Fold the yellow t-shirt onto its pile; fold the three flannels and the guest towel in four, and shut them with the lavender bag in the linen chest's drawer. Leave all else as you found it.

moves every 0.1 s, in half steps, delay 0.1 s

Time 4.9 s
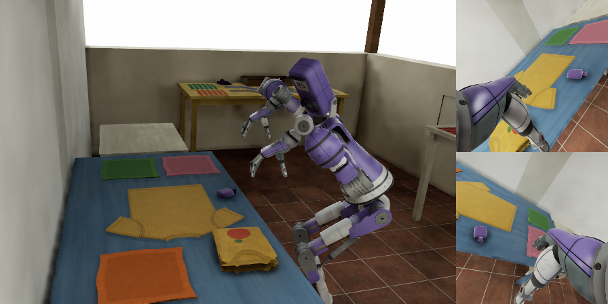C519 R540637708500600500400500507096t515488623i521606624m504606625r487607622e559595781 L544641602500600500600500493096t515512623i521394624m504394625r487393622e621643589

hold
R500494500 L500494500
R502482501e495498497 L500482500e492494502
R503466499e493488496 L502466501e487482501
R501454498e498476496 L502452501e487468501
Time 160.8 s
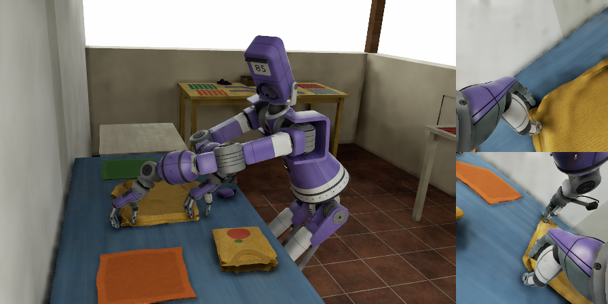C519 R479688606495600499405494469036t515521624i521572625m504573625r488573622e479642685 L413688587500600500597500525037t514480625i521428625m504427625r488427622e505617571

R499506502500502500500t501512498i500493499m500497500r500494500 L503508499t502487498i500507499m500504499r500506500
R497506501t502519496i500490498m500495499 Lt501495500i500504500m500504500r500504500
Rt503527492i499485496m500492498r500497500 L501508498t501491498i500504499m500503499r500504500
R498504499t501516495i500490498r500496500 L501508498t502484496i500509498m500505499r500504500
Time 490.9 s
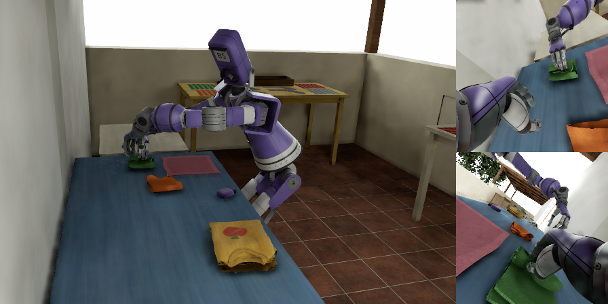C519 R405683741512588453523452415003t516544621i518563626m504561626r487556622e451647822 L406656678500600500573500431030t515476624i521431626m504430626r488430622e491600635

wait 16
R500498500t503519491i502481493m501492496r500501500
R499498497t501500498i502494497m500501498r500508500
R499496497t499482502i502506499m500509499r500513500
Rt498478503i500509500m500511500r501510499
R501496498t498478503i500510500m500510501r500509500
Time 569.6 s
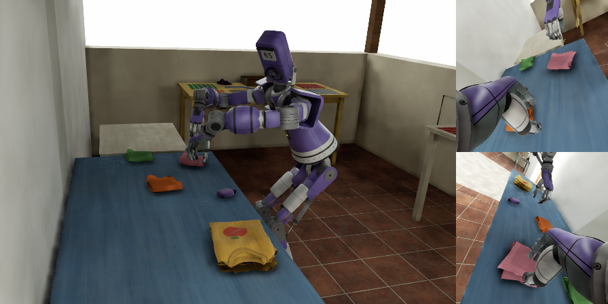C519 R470659770500600500482500402032t515523624i521570626m504570625r488571621e501630860 L476656676500600500573501431036t514479624i521428625m504428626r487427621e565601657

B501501500
B501503500
B501505500
B500506500
B501507500
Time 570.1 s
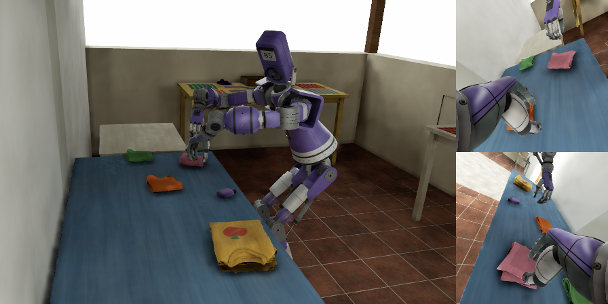C519 R470659769500600500482500402032t515523624i521570626m504570625r488571621e501630858 L477656675500600500573501431036t514479624i521428625m504428626r487427621e565601655

B501509500
B502510500
B502512500
B502513500
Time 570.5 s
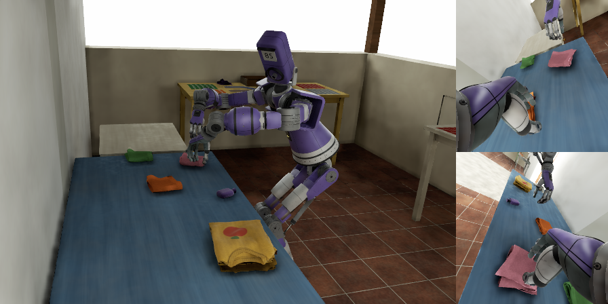C519 R470659764500600500482500402032t515523624i521570626m504570625r488571621e501630853 L477656670500600500573501431036t514479624i521428625m504428626r487427621e566601651

B502514500
B502515500
B502517500
B503519500
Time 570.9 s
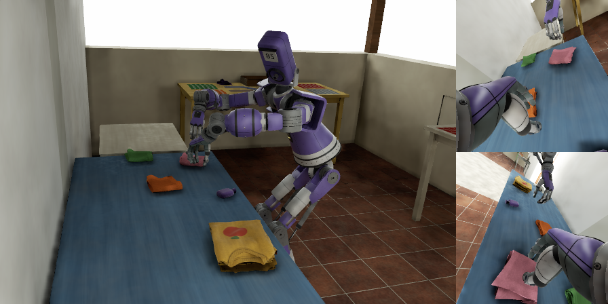C519 R471659759500600500482500402032t515523624i521570626m504570625r488571621e502630849 L478656665500600500573500431036t514479624i521428625m504428626r487427621e566601647

B503521500
B503521500
B503522500
B503524500
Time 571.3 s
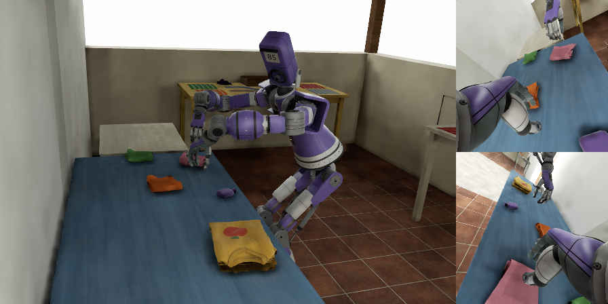C519 R472659750500600500482500402032t515523624i521570626m504570625r488571621e503630840 L479656656500600500573501431036t514479624i521428625m504428626r487427621e567601638

B504525500
B504527500
B504528500
B504529500
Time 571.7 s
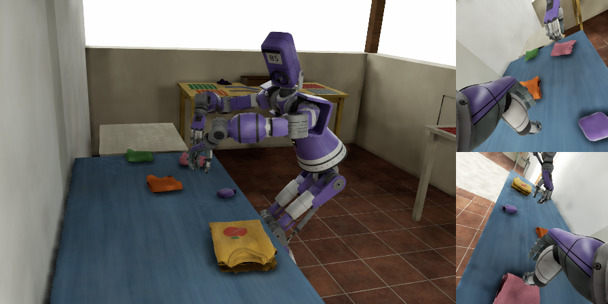C519 R474659738500600500482500402032t515523624i521570626m504570625r488571621e505630827 L480656644500600500573500431036t514479624i521428625m504428626r487427621e569601624

B504529500
B504530500
B505531500
B505533500
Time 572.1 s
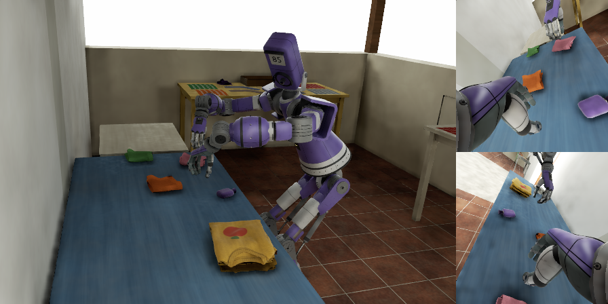C519 R475659725500600500482500402032t515523624i521570626m504570625r488571621e506630814 L482656631500600500573501431036t514479624i521428625m504428626r487427621e570601612

B505534500
B505535500
B505536500
B505537499
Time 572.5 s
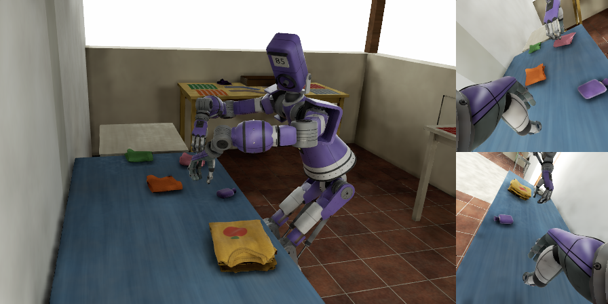C519 R477659710500600500482500402032t515523624i521570626m504570625r488571621e508630799 L483656616500600500573500431036t514479624i521428625m504428626r487427621e572601597

B505537499
B505537500
B506538500
B506539500
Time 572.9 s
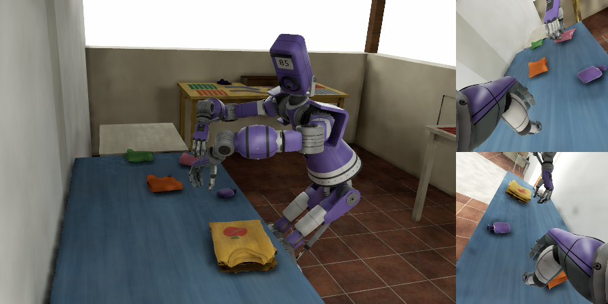C519 R479659694500600500482500402032t515523624i521570626m504570625r488571621e510630783 L485656600500600500573501431036t514479624i521428625m504428626r487427621e574601581

B506540500
B505540500
B506540500
B506541500
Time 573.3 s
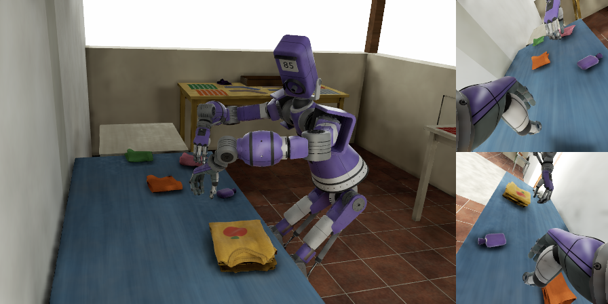C519 R481659679500600500482500402032t515523624i521570626m504570625r488571621e511630770 L487656585500600500573501431036t514479624i521428625m504428626r487427621e575601568

B506542500
B506542500
B506541500
B506542500
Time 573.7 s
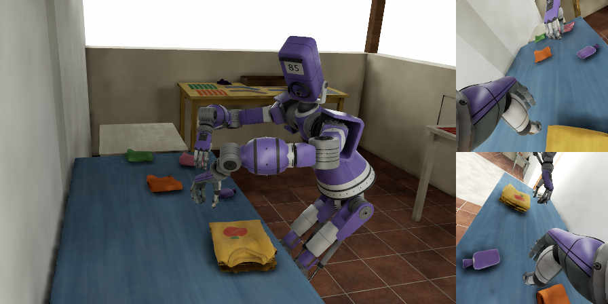C519 R483659659500600500482500402032t515523624i521570626m504570625r488571621e514630748 L489656565500600500573501431036t514479624i521428625m504428626r487427621e578601546

B506543500
B506543500
B506542500
B506543500
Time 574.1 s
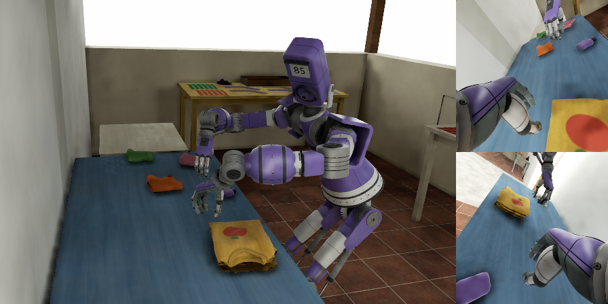C519 R485659641500600500482500402032t515523624i521570626m504570625r488571621e516630730 L491656547500600500573501431036t514479624i521428625m504428626r487427621e580601528

B506543500
B506543500
B506542500
B506542500
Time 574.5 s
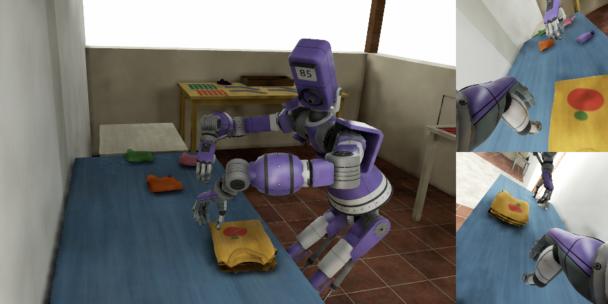C519 R487659623500600500482500402032t515523624i521570626m504570625r488571621e518630712 L494656529500600500573501431036t514479624i521428625m504428626r487427621e582601510

B506542500
B506541500
B506542500
B506540500
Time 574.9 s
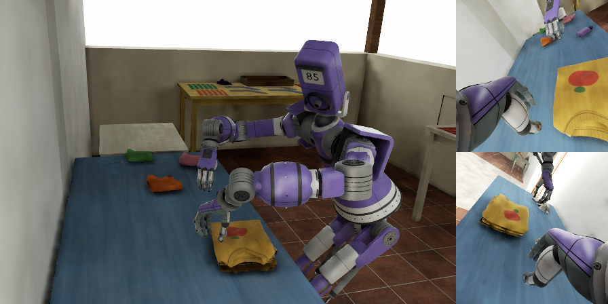C519 R489659608500600500482500402032t515523624i521570626m504570625r488571621e520630699 L495656514500600500573501431036t514479624i521428625m504428626r487427621e584601496

B506540499
B506539500
B506539500
B505539500
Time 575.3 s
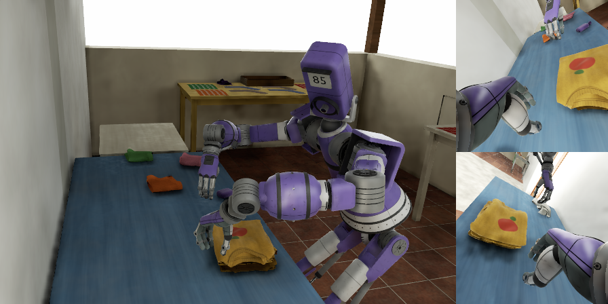C519 R491659589500600500482500402032t515523624i521570626m504570625r488571621e522630678 L497656495500600500573500431036t514479624i521428625m504428626r487427621e586601475

B505538500
B505537500
B505536500
B505535500
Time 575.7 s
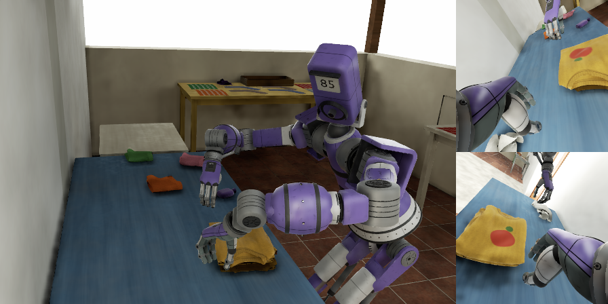C519 R493659575500600500482500402032t515523624i521570626m504570625r488571621e524630665 L499656481500600500573501431036t514479624i521428625m504428626r487427621e588601463

B505534500
B505533500
B505533500
B505532500
